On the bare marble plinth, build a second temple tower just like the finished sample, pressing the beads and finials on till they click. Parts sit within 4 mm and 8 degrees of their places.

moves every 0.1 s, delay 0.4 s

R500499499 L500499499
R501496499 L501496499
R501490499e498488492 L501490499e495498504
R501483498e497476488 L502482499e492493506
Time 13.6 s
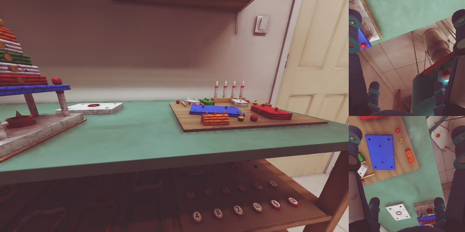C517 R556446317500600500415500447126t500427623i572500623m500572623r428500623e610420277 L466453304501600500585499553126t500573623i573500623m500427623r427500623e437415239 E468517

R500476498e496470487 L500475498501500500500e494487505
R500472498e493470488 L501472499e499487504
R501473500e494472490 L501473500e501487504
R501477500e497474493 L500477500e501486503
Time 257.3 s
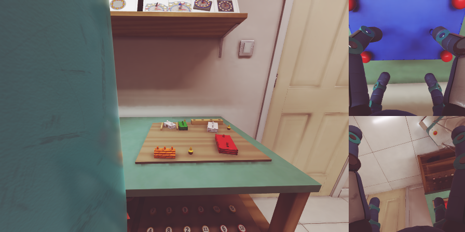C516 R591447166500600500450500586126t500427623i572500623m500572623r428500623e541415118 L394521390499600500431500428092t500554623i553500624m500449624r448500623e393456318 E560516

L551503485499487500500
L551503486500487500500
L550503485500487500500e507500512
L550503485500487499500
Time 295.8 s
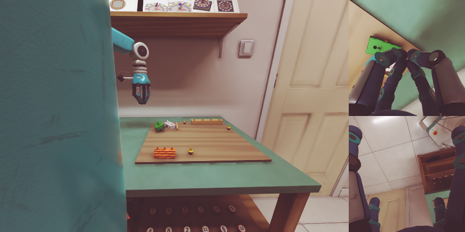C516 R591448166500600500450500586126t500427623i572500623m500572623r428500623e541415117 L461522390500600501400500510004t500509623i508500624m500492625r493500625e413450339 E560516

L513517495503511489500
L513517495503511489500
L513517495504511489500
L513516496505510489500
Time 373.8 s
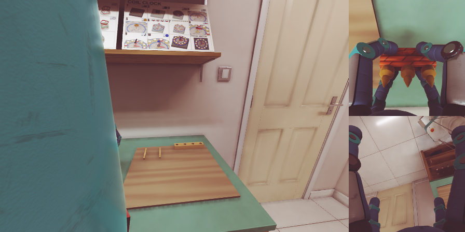C516 R591448166500600500450500586126t500427623i572500623m500572623r428500623e541415118 L432566354500600500432500426037t500525622i524500622m500474622r474500622e424443341 E560516

L500499500 B497500502
B487500511
B475499524
L495498497 B471500530
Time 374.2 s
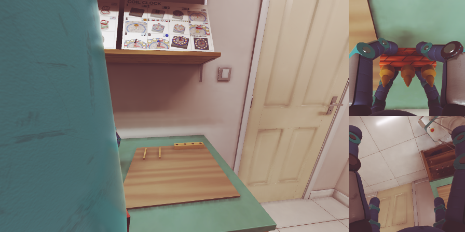C516 R591448166500600500450500586126t500427623i572500623m500572623r428500623e541415118 L432567355500600500432500426037t500525622i524500622m500474622r474500622e424443342 E560516

B478501524
hold
L506500504
hold
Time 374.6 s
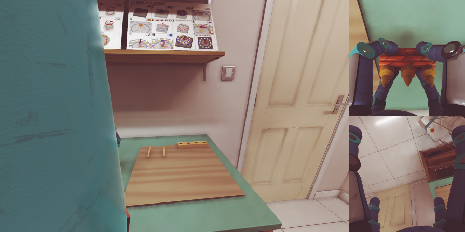C516 R591448166500600500450500586126t500427623i572500623m500572623r428500623e540415117 L431568354500600500432499426037t500525622i524500622m500474622r474500622e422443340 E559516

hold
hold
hold
hold
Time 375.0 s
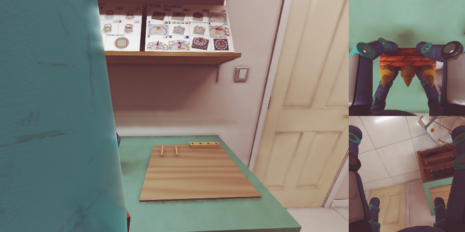C517 R592448166500600500450500586126t500427623i572500623m500572623r428500623e540415117 L432568354500600500432500426037t500525622i524500622m500474622r474500622e424443341 E560516

hold
hold
hold
L499490500 B500500500
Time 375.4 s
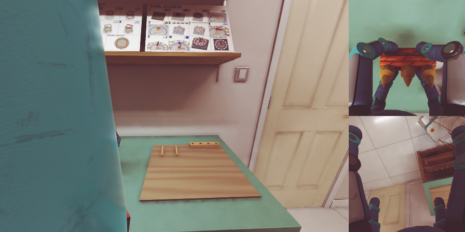C516 R591448166500600500450500586126t500427623i572500623m500572623r428500623e541415118 L432568355500600500432500426037t500525622i524500622m500474622r474500622e425443342 E560516

L498481502
L492472506500501500500
L484468511
L476467516500501499500
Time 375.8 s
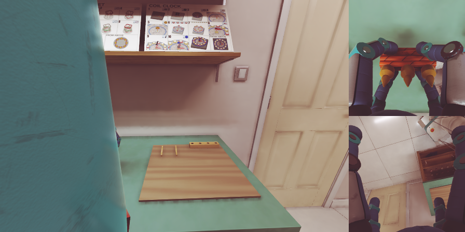C516 R591448166500600500450500586126t500427623i572500623m500572623r428500623e541415118 L432567355500600500432500426037t500525622i524500622m500474622r474500622e425442341 E560516

L471469519
L469471522500502500500
L467473524500502500500
L465476525500502500500
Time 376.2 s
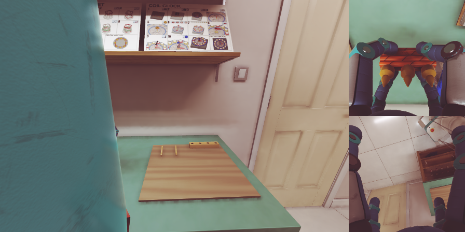C516 R591448166500600500450500586126t500427623i572500623m500572623r428500623e541415118 L427555358500600500432500427037t500525622i524500622m500474622r474500622e418434331 E560516

L464478526
L463482526500502500500
L462486527
L463492527500501500500e490519508
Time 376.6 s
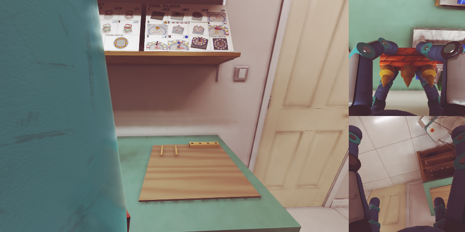C516 R591448166500600500450500586126t500427623i572500623m500572623r428500623e541415118 L413543368500600500431500428037t500525622i524500622m500474622r474500622e411432324 E560516

L466498525500501500500e489523509
L477506517t500490496i485500494m499516493e492521508
L489512508m499516493e497515507
L497509502m499516493
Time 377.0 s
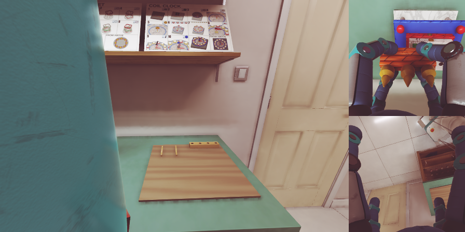C516 R591448166500600500450500586126t500427623i572500623m500572623r428500623e541415118 L396536379500600500429500429037t500525622i524500622m500474622r474500622e407438325 E560516

L499502500501500501500m499516494
Lm499516494
L500499499m499516494
Lm499516494
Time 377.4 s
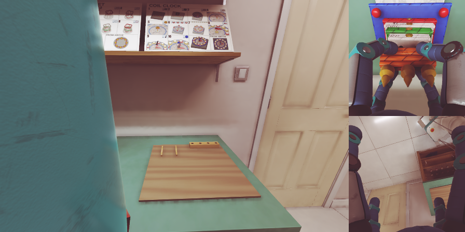C516 R591448166500600500450500586126t500427623i572500623m500572623r428500623e541415118 L388539385501600500429500430037t500525622i524500622m500474622r474500622e405445329 E560516

Lm499516493
Lm499516493e496503498
Lm499516494e491506495
Lm499516494e490507494
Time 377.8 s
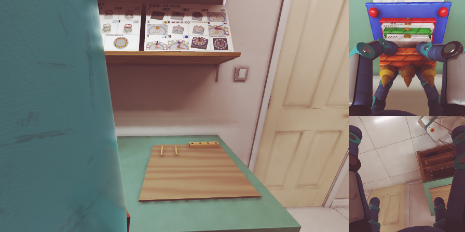C516 R591448166500600500450500586126t500427623i572500623m500572623r428500623e541415118 L388540385500600500428500430037t500525622i524500622m500474622r474500622e405444328 E560516

Lm499516494e490507493
L500498501m499516494e489509492
L500498501500501500500i485501494m499516493e488511492
Li485501494m499516493e489511492
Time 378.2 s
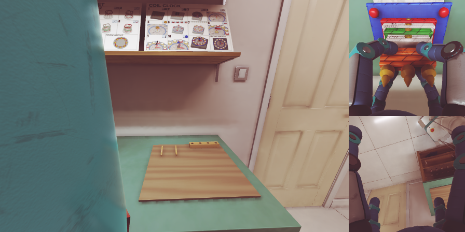C516 R591448166500600500450500586126t500427623i572500623m500572623r428500623e541415118 L388540385500600500429500430037t500525622i524500622m500474622r474500622e402446326 E560516

L500499500i485501494m499516494r516501493e489513492
Li485501494m499516494r516501493e489514492
Li485501494m499516494r516501493
Li485501494m499516494r516501494
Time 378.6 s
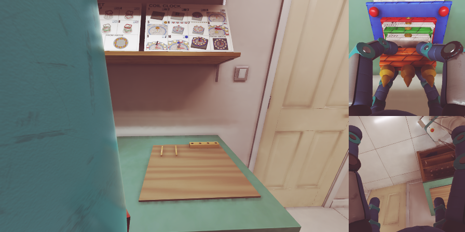C516 R591448166500600500450500586126t500427623i572500623m500572623r428500623e541415118 L388540385500600500428500430037t500525622i524500622m500474622r474500622e397451323 E560516

Li485501494m499516494r516501494
Li485501494m498516493
Li485501494m498516493r516501493
Li485501494m498516493r516501493
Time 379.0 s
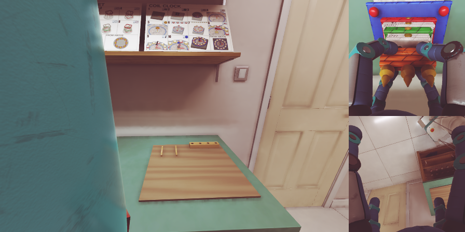C516 R591448166500600500450500586126t500427623i572500623m500572623r428500623e541415118 L388540385500600500428500430037t500525622i524500622m500474622r474500622e394454321 E560516

L500500500501500500500i485501494m498516494r516501493
L500501500i485501494m498516494r516501494
L500503499501500501500i485501494m498516494r516501494
L500504500i485501494m498516494r516501494
L500504500i485501494m498516493r516501493
L500504500i485501494m498516493r516501493
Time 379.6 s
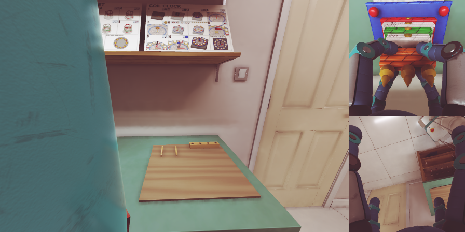C516 R591448166500600500450500586126t500427623i572500623m500572623r428500623e541415118 L388540385500600501428501430037t500525622i524500622m500474622r474500622e394454321 E560516

L500505500i485501494m498516494r516501493
L500505500i485501494m498516494r516501493
L500505500i485501494m498516494r516501494
L499504499i485501494m498516493r516501493
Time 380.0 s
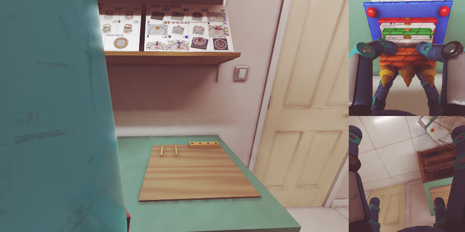C516 R591448166500600500450500586126t500427623i572500623m500572623r428500623e541415118 L388542385499600501428501430037t500525622i524500622m500474622r474500622e394454321 E560516

L499504499i485501494m498516493r516501493
L499505500i485501494m498516493r516501493
L499499500i485501494m498516494r516501494
L499499500i485501495m498516494r516501494
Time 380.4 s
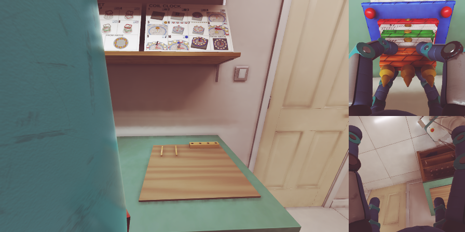C516 R591448166500600500450500586126t500427623i572500623m500572623r428500623e541415118 L388545385499600501428501430037t500525622i524500622m500474622r474500622e395455322 E560516

Li485501494m498516494r516501494
Li485501494m498516494r516501493
Li485501494m498516494r516501493
Li485501494m498516494r516501493
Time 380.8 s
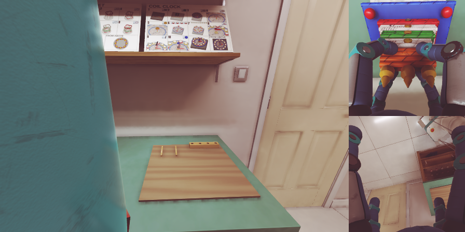C516 R591448166500600500450500586126t500427623i572500623m500572623r428500623e541415118 L388545385499600501428501430037t500525622i524500622m500474622r474500622e395455322 E560516

Lt500492497i488501496m499513495r513501495
L500499500t500497499i495500499m499505499r505500499
Lt500501500i501500500m500499500r499500500
L500499500t500502500i502500500m500498500r498500500
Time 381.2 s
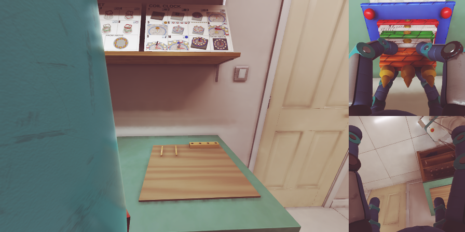C516 R591448166500600500450500586126t500427623i572500623m500572623r428500623e541415118 L388545385499600501428501430037t500525622i524500622m500474622r474500622e395455322 E560516

L500498500t500503500i503500500m500497500r497500500
L500493500t500504500i504500500m500496500r496500500
L502487500t500513500i513500500m500488500r488500500
L514485499t500521500i522500500m500479500r480500500
L530488498t500525501i526500501m500474501r475500501
L542493498i520500500m500482500
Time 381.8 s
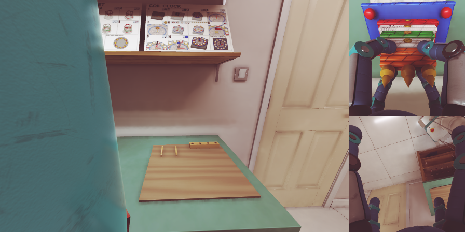C516 R591448166500600500450500586126t500427623i572500623m500572623r428500623e541415118 L388545385499600501428501430043t500527622i527500623m500471622r471500622e395455322 E560516

L548497498m500490500r489500500
L550498494
L549499488
L547499481
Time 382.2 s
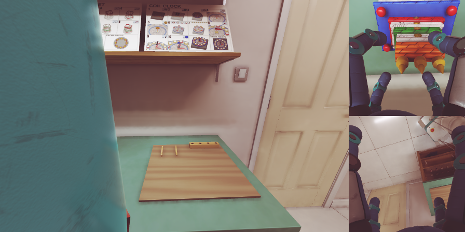C516 R591448166500600500450500586126t500427623i572500623m500572623r428500623e541415118 L395540385499600502428501430080t500547623i545500623m500453623r454500623e395452320 E560516

L545498476
L543498474
L543499474500500500500
L542499474e503500505
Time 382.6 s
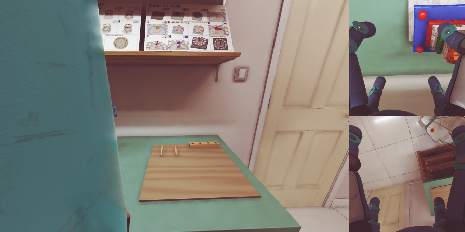C516 R591448166500600500450500586126t500427623i572500623m500572623r428500623e541415118 L415539382499600502428501430099t500556624i556500623m500444623r444500623e397449322 E560516

L539499476e504502507
L531498481e505502507
L521499487
L511499494
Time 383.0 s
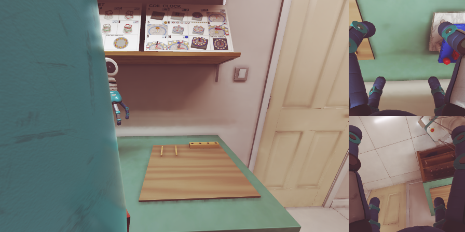C516 R591448166500600500450500586126t500427623i572500623m500572623r428500623e541415118 L437539370499600502428501431099t500556624i557500623m500444623r443500623e399446323 E560516

hold
L500499499
hold
hold
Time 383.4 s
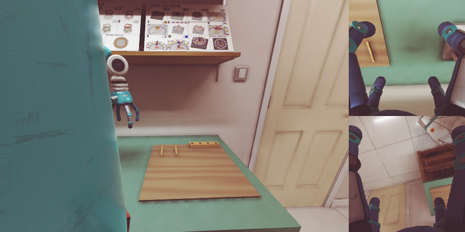C516 R591448166500600500450500586126t500427623i572500623m500572623r428500623e541415118 L449539363499600502428501431099t500556624i557500623m500444623r443500623e401446325 E560516

hold
hold
hold
hold
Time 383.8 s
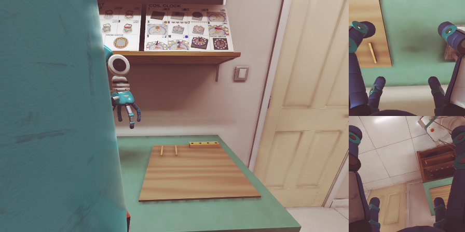C516 R591448166500600500450500586126t500427623i572500623m500572623r428500623e541415118 L450539363500600502428501430099t500556624i557500623m500444623r443500623e401446325 E560516

hold
hold
hold
hold
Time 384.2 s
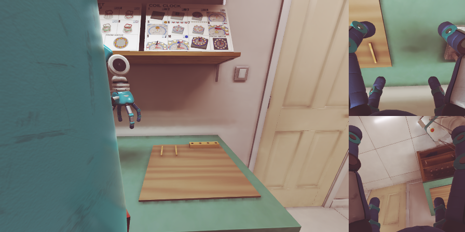C516 R591448166500600500450500586126t500427623i572500623m500572623r428500623e541415118 L450539363500600502428501430099t500556624i557500623m500444623r443500623e401446325 E560516

done
